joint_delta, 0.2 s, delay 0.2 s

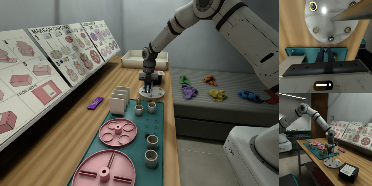R joints 50 50 83 3 50 37, 460 -468 70, 0 7 -100, -100 0 0, 12. Torso joints 502. Camera 468 288 483, 5 -87 -50, -100 -7 2

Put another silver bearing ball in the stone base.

R572466569471444365488
